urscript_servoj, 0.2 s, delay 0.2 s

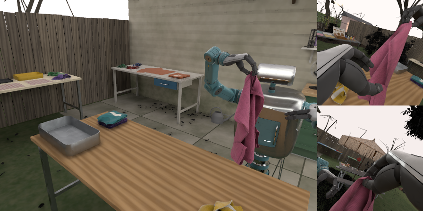R joints 117 8 -30 44 103 -77 -16, 559 -2 1404, -1 72 -70, 34 66 67, 0, tips 16 41 123, 21 56 124, 4 56 124. L joints 67 43 -8 107 99 -74 51, 494 174 1232, -14 -90 -41, -95 24 -20, 45, tips 15 -17 124, 21 -77 125, 4 -77 125. Torso joints 246. Base. Camera 1528 270 1576, -72 -61 -34, -65 76 2
servoj([2.0486, 0.1401, -0.5234, 0.7692, 1.7995, -1.3490, -0.2707]) # right
rq_move(255) # right
set_thumb([0.016, 0.041, 0.123]) # right
set_index([0.021, 0.056, 0.124]) # right
set_middle([0.004, 0.056, 0.124]) # right
servoj([1.1662, 0.7577, -0.1450, 1.8643, 1.7360, -1.2859, 0.8944]) # left
rq_move(135) # left
set_thumb([0.015, -0.017, 0.124]) # left
set_index([0.021, -0.077, 0.125]) # left
set_middle([0.004, -0.077, 0.125]) # left
set_torso([0.246])
set_base([0.000, 0.000, 0.0000])

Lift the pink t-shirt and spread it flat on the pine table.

rq_move(254) # right
set_thumb([0.016, 0.047, 0.120]) # right
set_index([0.021, 0.050, 0.122]) # right
servoj([0.9883, 0.7223, -0.1075, 1.9045, 1.7729, -1.2051, 0.9463]) # left
rq_move(130) # left
set_thumb([0.015, -0.016, 0.124]) # left
